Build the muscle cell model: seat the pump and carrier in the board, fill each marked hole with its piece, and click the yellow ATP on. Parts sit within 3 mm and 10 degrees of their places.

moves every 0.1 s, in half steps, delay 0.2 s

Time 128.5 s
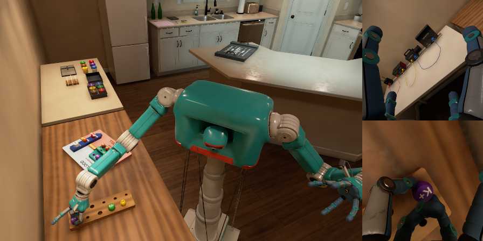C533 R384746414466589470434500575026t500480623i594500610m500519624r517500579e434697494 L624658379409514461461503592126t500573623i573500623m500427623r427500623e667701450

hold
hold
R500474502
R500450506
R497440528500496500500
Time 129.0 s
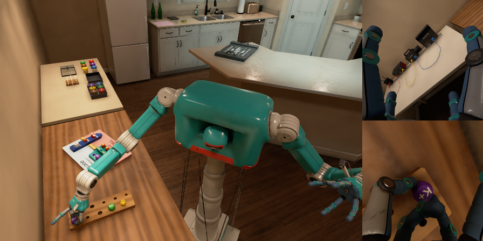C533 R384746414466589470434500575026t500480623i594500610m500519623r517500579e434697495 L624658379409514461461503592126t500573623i573500623m500427623r427500623e667701450

R496444557500494500500e474496560
R492464584500492500500
R490486601500490500500
R490496608500488500500
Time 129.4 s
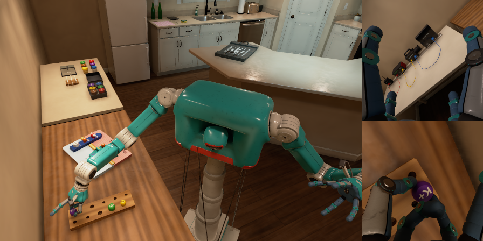C533 R383734422467589469432500573026t500480623i594500610m500519623r517500579e430696507 L624658379409514461461503592126t500573623i573500623m500427623r427500623e667701450

R489496606502488500500
R489498606502490500500
R489498606500490500500
R489496606500488500500
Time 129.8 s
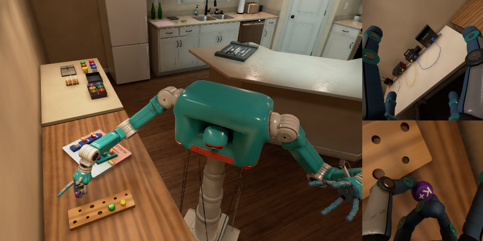C533 R382733443470589467427500568026t500480623i594500610m500519623r517500579e429697524 L624658379409514461461503592126t500573623i573500623m500427623r427500623e667701450

R488496608500488500500
R487498606500490500500
R489498606500490500500e519470586
R489496606500490500500
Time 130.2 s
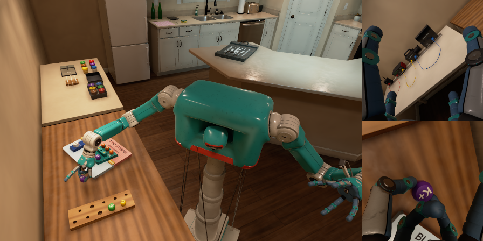C533 R379733470473589464420500561026t500480623i594500610m500519623r517500579e433693551 L624658379409514461461503592126t500573623i573500623m500427623r427500623e667701450

R487496606502490500500
R487498606502490500500
R487498606500490500500
R489498604500490500500
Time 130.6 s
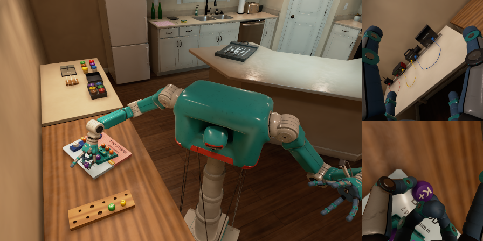C533 R377733493476590463416500554026t500480623i594500610m500519623r517500579e439686568 L624658379409514461461503592126t500573623i573500623m500427623r427500623e667701449

R490498599500490500500
R492498584500490502500
R493498564
R496498534502496500500
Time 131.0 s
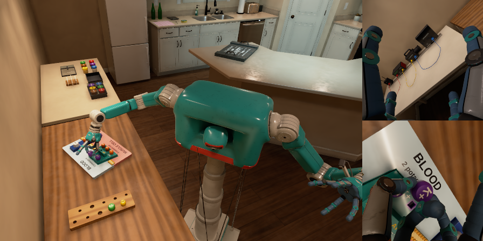C533 R374732515479589461412500547026t500480623i594500610m500519623r517500579e446681578 L624658379409514461461503592126t500573623i573500623m500427623r427500623e667701449

R499498511
hold
hold
R501508498500502498500
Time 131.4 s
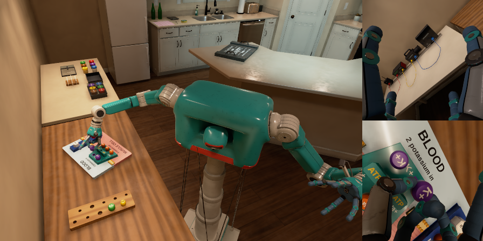C533 R374732522480590461410500544026t500480623i594500610m500519623r517500579e447680579 L624658379409514461461503592126t500573623i573500623m500427623r427500623e667701450

R499518496499502496500
R499520496499502496500
R500520498499502496500
R500516500
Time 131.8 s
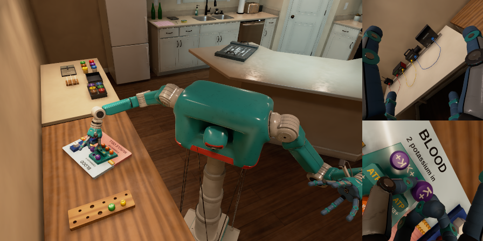C533 R374735521481590460411501545026t500480623i594500610m500519623r517500579e446682578 L624658379409514461461503592126t500573623i573500623m500427623r427500623e667701450

R500512500
R500510500
R500508500
R500506500
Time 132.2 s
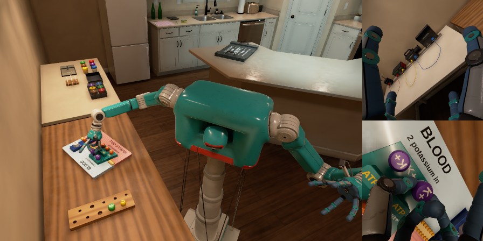C533 R374739521482590460411503546026t500480623i594500610m500519623r517500579e446683577 L624658379409514461461503592126t500573623i573500623m500427623r427500623e667701450

R500506500
hold
hold
hold
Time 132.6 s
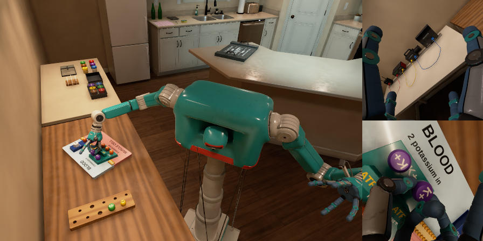C533 R374741521482590460411503546026t500480623i594500610m500519623r517500579e447684576 L624658379409514461461503592126t500573623i573500623m500427623r427500623e667701450

R500502500
R500508500
R500506500
hold
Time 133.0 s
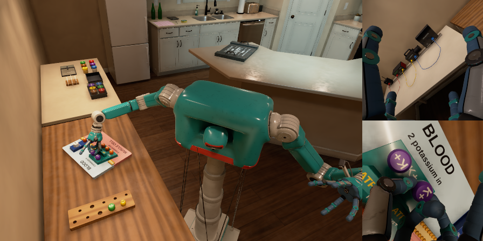C533 R374742521482590460411503546026t500480623i594500610m500519623r517500579e447685576 L624658379409514461461503592126t500573623i573500623m500427623r427500623e667701450

hold
Rt500492500m500508500
Rt500487499m500510499
Rt500484499
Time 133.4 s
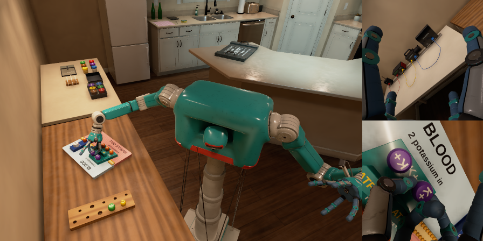C533 R374742521482590460411503546027t500479623i594500610m500519623r517500579e447685576 L624658379409514461461503592126t500573623i573500623m500427623r427500623e667701450

Rt500495500m500506500
Rt500504501m500500501
Rt500514501m500497501
hold
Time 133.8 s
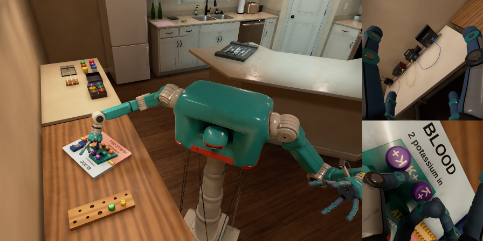C533 R374742521482590460411503546046t500469623i594500610m500528623r517500579e447685576 L624658379409514461461503592126t500573623i573500623m500427623r427500623e667701450

hold
hold
hold
Rt500494500
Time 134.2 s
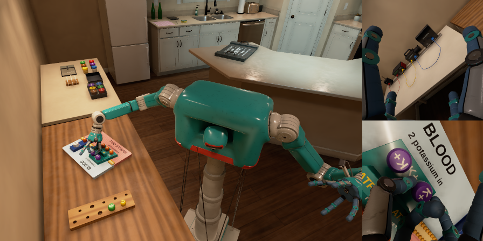C533 R374742521482590460411503546032t500480624i594500610m500525623r517500579e447685576 L624658379409514461461503592126t500573623i573500623m500427623r427500623e667701450

Rt500487500
Rt500482499
Rt500493500
Rt500501500
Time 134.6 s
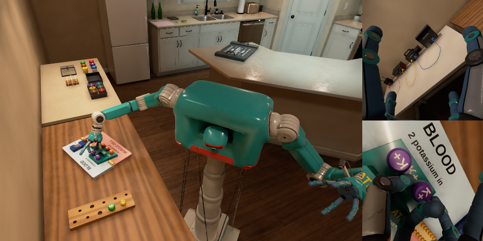C533 R374742521482590460411503546042t500469624i594500610m500525623r517500579e447685576 L624658379409514461461503592126t500573623i573500623m500427623r427500623e667701450

R502498500t500508500
hold
Rt500503500
Rt500499500
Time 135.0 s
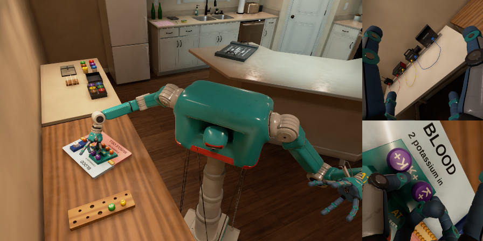C533 R374742521482590460411503546038t500473623i594500610m500525623r517500579e447685576 L624658379409514461461503592126t500573623i573500623m500427623r427500623e667701450

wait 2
R500474500
R505452495
R526456471498496500500
R548470443496494501500
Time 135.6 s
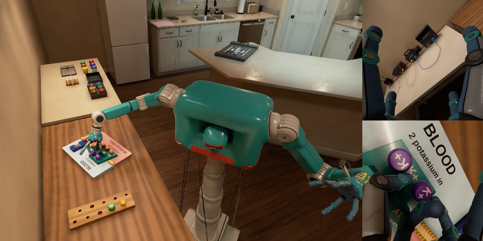C533 R374738521482590460411503546039t500472623i594500610m500525623r517500579e447683577 L624658379409514461461503592126t500573623i573500623m500427623r427500623e667701450

R560486425496492501500
R566496418496492501500
R568498417495492503500
R566498418495490503500
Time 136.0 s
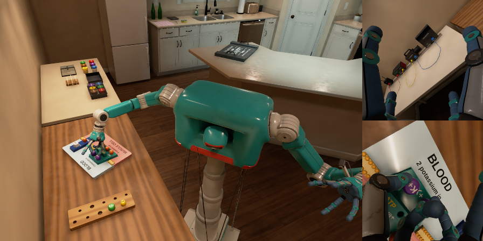C533 R384733508483589457409503542039t500472623i594500610m500525623r517500579e448685577 L624658379409514461461503592126t500573623i573500623m500427623r427500623e667701450

R566498418496490501500
R567498420496492501500
R566500418494492501500
R568500417494490501500
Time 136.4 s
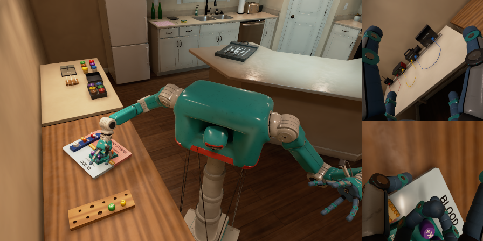C533 R399734489484587454407502535039t500472623i594500610m500525623r517500579e449690572 L624658379409514461461503592126t500573623i573500623m500427623r427500623e667701450

R567498420495490503500
R567498420497492503500
R566498418496492501500
R566498418494490501500
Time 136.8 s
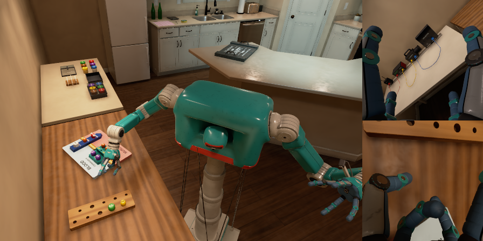C533 R414734471486585449404501529039t500472623i594500610m500525623r517500579e448699563 L624658379409514461461503592126t500573623i573500623m500427623r427500623e667701450

R565498420494490501500
R562498425496492501500
R552498438496494501500
R539498451496494501500
